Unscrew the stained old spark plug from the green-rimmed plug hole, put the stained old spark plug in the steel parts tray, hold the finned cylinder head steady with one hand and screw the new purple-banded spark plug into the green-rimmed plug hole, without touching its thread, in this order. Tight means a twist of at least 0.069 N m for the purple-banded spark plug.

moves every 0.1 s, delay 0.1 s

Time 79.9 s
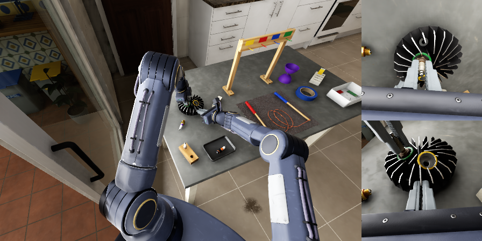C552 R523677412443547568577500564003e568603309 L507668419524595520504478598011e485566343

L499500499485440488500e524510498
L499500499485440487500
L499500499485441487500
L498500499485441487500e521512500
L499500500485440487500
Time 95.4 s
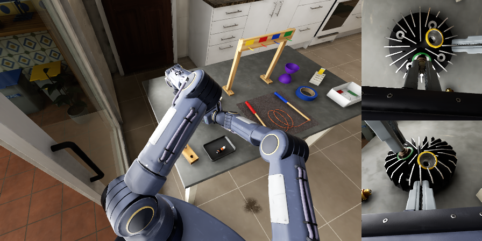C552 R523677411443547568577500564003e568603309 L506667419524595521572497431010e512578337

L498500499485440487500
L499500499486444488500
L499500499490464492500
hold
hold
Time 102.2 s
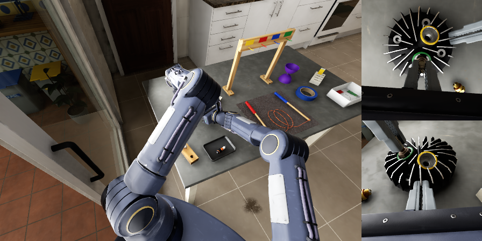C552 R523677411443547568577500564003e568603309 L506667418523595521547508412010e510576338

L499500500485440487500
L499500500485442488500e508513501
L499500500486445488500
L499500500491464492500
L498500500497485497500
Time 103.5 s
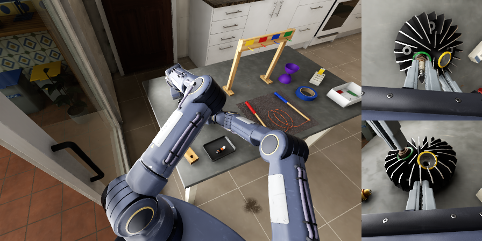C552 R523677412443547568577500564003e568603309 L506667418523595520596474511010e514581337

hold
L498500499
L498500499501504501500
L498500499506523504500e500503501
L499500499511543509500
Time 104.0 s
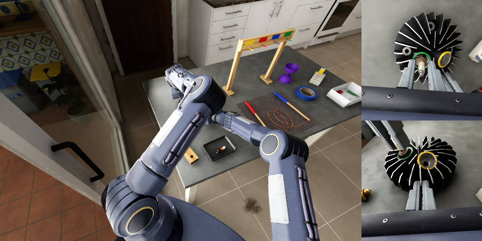C552 R523677411443547568577500564003e568603309 L506667419523595520597475506021e514581337

L498500499513554511500
L499500499514556512500e495498503
L498500499514557512500
L499500499514556512500
L498499500514557512500e494498504
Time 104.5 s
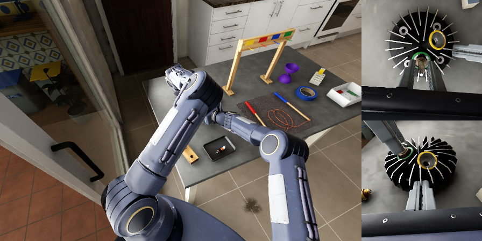C552 R523677411443547568577500564003e568603309 L506667419523595521552506415021e510576338

L498500499514557512500
L499500499514556512500
L498500499514557512500e492498504
L499500500514556512500
L499500500514557512500
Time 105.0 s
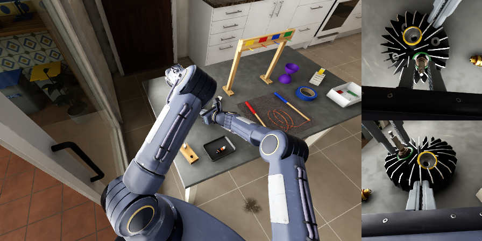C552 R523677412443547568577500564003e568603309 L506667418523595521462528412021e507574338

L499500499514556512500e492499505
L498500499514556512500
L499500499514557512500
L498500499513556512500
L498500499514556512500e491500505
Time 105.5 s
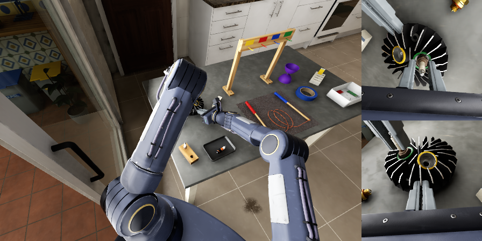C552 R523677411443547568577500564003e568603309 L506667418523595521403523504021e499569340

L499500499514557512500
L499500499514557512500
L498499500513553511479
L498500499509535507500
hold
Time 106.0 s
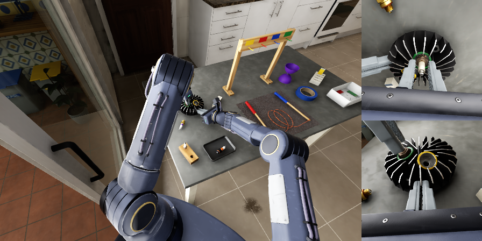C552 R523677411443547568577500564003e568603309 L506667419524595520440498580021e493567341

hold
hold
L499500500500500500500
L499500500499496500500
L499500499494477495500e513508500
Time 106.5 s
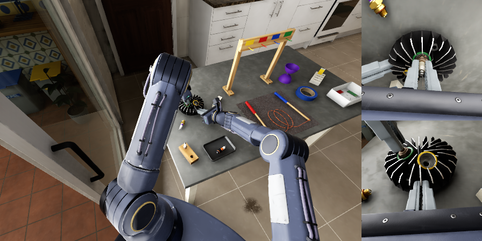C552 R523677412443547568577500564003e568603309 L506667418524595521444496583010e492566341

L499500499489457491500
L499500499487447489500
L499500499486445488500
L499500500486444488500e519513500
L499500500486443488500
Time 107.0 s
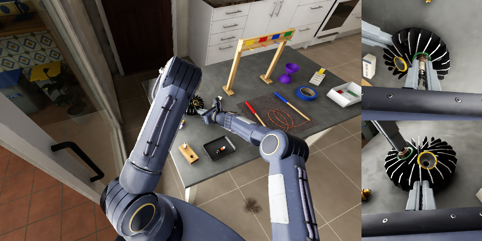C552 R523677411443547568577500564003e568603309 L506667418523595521403520516010e498568340

L499500500486443487500
L498500500486443487500e515514500
L498500499486444488500
L498500499486443488500
L498500499486444488500
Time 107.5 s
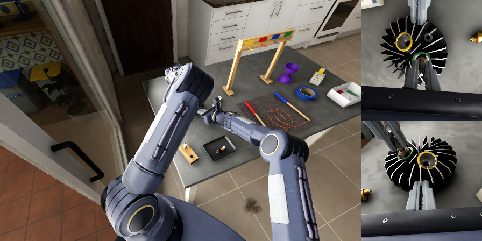C552 R523677411443547568577500564003e568603309 L506667418523595520444530423010e505572339

L498500499486443488500e513514500
L498500499486444488500
L498500499486444488500
L498500499486443488500e511513500
L498499499486444488500
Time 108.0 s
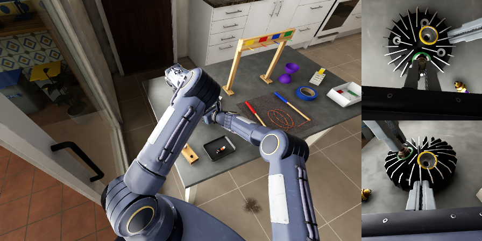C552 R523677411443547568577500564003e568603309 L506667418524595521551506414010e511576338

L498499499485443488500
L498499499486444488500e509512501
L498498499485443488500
L498498499487448489500
L498498499492467493500
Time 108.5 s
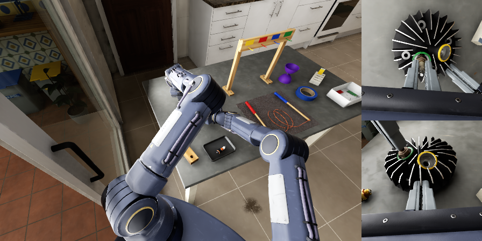C552 R523677411443547568577500564003e568603309 L506667418523595520597478490010e514580337

L498498499497487497500
hold
hold
L498498499500500500511
hold
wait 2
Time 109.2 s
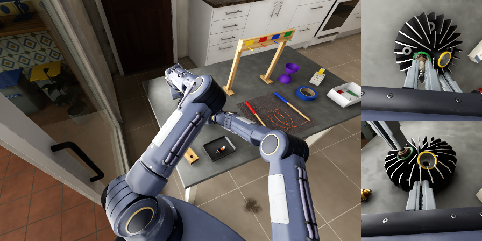C552 R523677411443547568577500564003e568603309 L506667418523595521596474511010e514580337

hold
hold
L499501499501504500500e503508502
L499501499505522504500
L499501500510542509500
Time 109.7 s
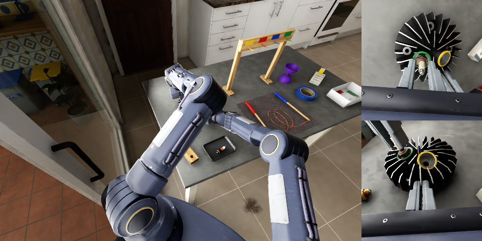C552 R523677411443547568577500564003e568603309 L506666418524595521597475506021e515580337

L499501500513553512500
L499501499514555512500e496500503
L499501499514556511500
L499501499513555511500
L498500500514556512500e494498504
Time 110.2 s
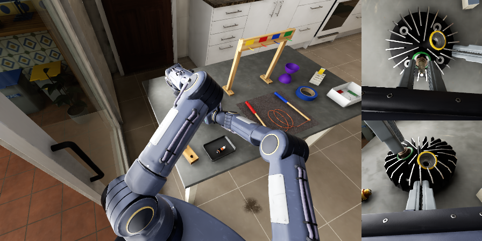C552 R523677411443547568577500564003e568603309 L506667418523595520562502421021e512578337

L499500500514555512500
L499500499514556512500
L498500499513552511479e494499504
L498500499508534507500
hold
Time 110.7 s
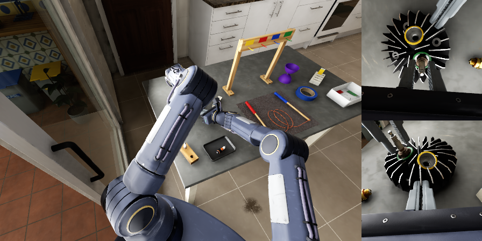C552 R523677411443547568577500564003e568603309 L506667418523595521470527408021e508574338

hold
hold
hold
L499500500499496499500
L499500500495478495500
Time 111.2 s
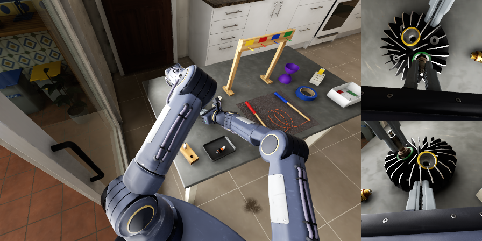C552 R523677412443547568577500564003e568603309 L506667418523595520467527410010e507574338

L499500500490458491500
L499500500487447488500e511513500
L499500500486444488500
L499500499486444488500
L499499499486444488500e510512500
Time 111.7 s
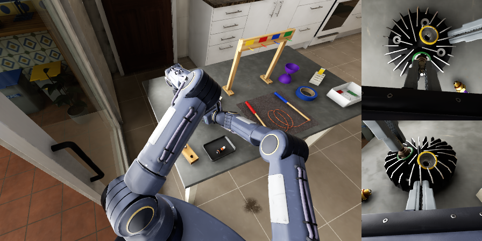C552 R523677412443547568577500564003e568603309 L506667418523595520544508411010e510576338

L499499499486444488500
L499499499486445488500
L498498499486445488500e507511501
L498498499487447489500
L498498499492467493500
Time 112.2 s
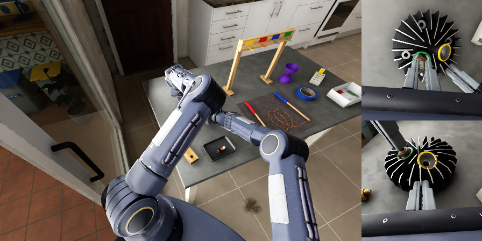C552 R523677411443547568577500564003e568603309 L506667418523595521597477498010e515580337

L498498499496486497500
hold
hold
L498498499500501500511
hold
hold
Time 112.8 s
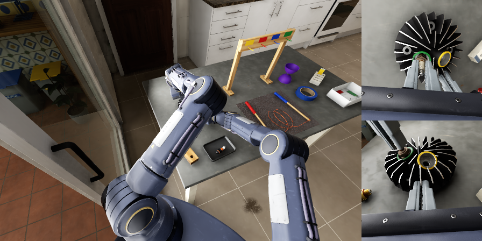C552 R523677411443547568577500564003e568603309 L506667418523595520596474511010e515581337

hold
hold
L499500499
L499501499501503500500
L499502499506522504500
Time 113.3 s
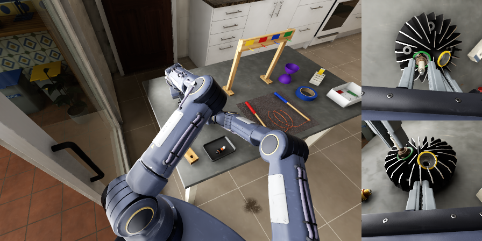C552 R523677412443547568577500564003e568603309 L506666418523595520596474511021e515580337

L499502500511543509500e498503503
L499501500513553512500
L499501499514556512500
L499501499514556511500e494499504
L498501499514556512500
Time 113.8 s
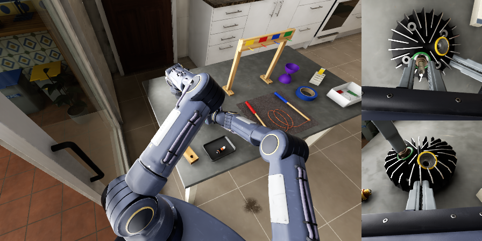C552 R523677411443547568577500564003e568603309 L506667418523595521582493443021e513578337

L499501500514555512500
L499500500513555512500e494498504
L499500500514557512500
L498500499514556512500
L498500499513556512500e493499503
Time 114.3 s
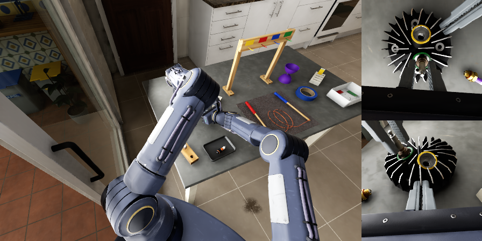C552 R523677411443547568577500564003e568603309 L507667419523595521494523403021e509575338

L499499499513555511500
L499500499513555511500
L498500499514556512500e492498504
L499500499514557512500
L499500499514556512500
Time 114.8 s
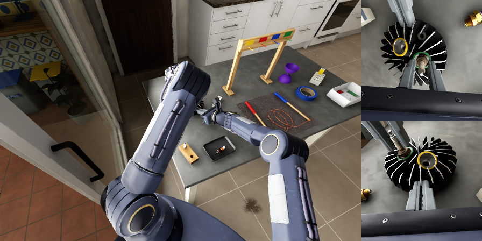C552 R523677411443547568577500564003e568603309 L507667418523595520408528472021e502570339

L498500500514555511500e490499504
L499500499514556512500
L499500499514556512500
L498500500514555512500
L498500500514557512500e489500506
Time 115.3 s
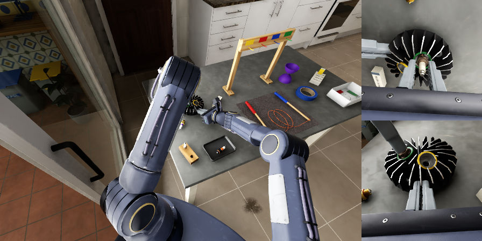C552 R523677411443547568577500564003e568603309 L506667418523595521426504567021e494567341

L499500499514556512500
L499500499514556512500
L498500499513552511479
L498499500508534507500
L499500499503514503500
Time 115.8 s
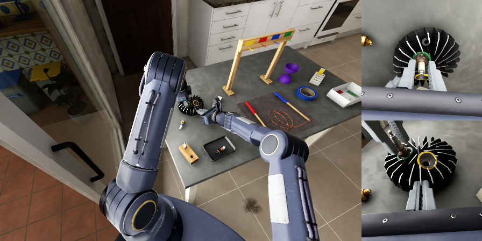C552 R523677411443547568577500564003e568603309 L506667419523595521506477597021e487565342

hold
hold
hold
L498500500499496499500
L498500500495477495500e513507500
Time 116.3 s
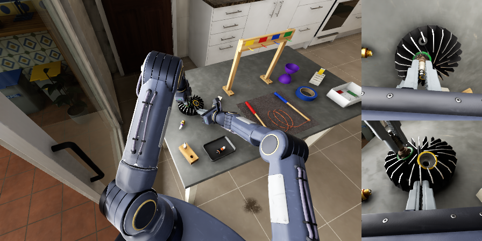C552 R523677412443547568577500564003e568603309 L507667418523595520519475595010e486565342

L498500499490457490500
L498500499487446488500
L498500499486444488500e521510499
L498500499485443488500
L499500499486444488500
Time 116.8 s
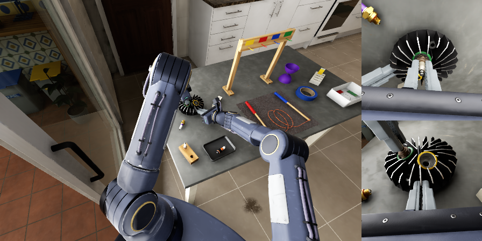C552 R523677411443547568577500564003e568603309 L506667418524595521441497580010e494567340

L499500499486445488500
L499500499486445488500e519513500
L499500499485444488500
L499500499486444488500
L499500499486443488500e516513500
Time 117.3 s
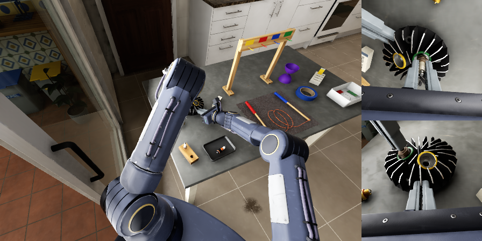C552 R523677411443547568577500564003e568603309 L506667419523595521404525491010e502570339

L499500499486444488500
L499500499486444488500e515514500
L499500499486444487500
L499500499486445488500
L499500499486444488500e512514501
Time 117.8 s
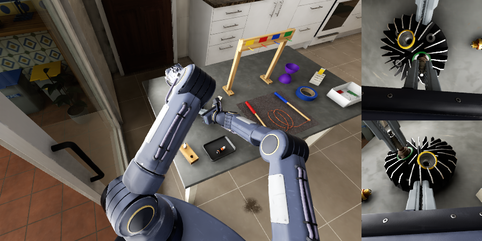C552 R523677411443547568577500564003e568603309 L506667418523595521455529416010e507573338

L499500499486444488500
L499500500486445488500
L499500500486444488500e510513500
L499499500486443488500
L499499499486444488500
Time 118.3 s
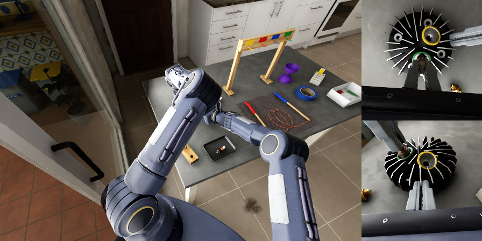C552 R523677412443547568577500564003e568603309 L506667418523595520553505415010e511577338

L498499499487445488500e509512500
L498499499486444488500
L498499500487448489500
L498499500492467493500
L498500499497486497500
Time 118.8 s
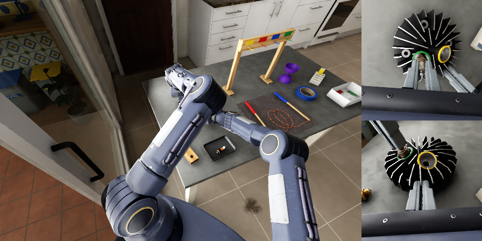C552 R523677411443547568577500564003e568603309 L506666418523595520597477498010e515580337

hold
hold
R499499498500500500510
R499499498500500500506
hold
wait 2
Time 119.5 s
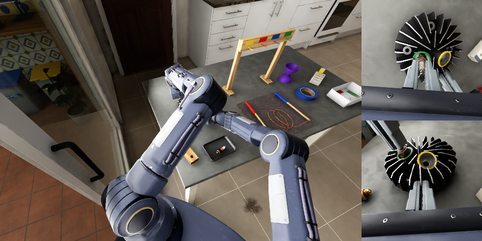C552 R523677411443547568577500564003e568603309 L506667418523595520596474510010e515580337

L499500500
hold
hold
L498497499
L495486496
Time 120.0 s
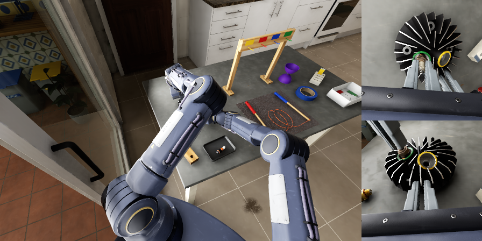C552 R523677411443547568577500564007e568602309 L506667418523595520596474510010e515581337

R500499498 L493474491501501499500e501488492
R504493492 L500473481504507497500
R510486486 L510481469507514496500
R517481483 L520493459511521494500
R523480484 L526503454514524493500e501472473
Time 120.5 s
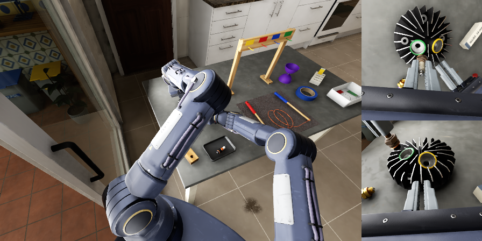C552 R527673408443547568577500564007e574596306 L508656409530592524595470495010e515566326

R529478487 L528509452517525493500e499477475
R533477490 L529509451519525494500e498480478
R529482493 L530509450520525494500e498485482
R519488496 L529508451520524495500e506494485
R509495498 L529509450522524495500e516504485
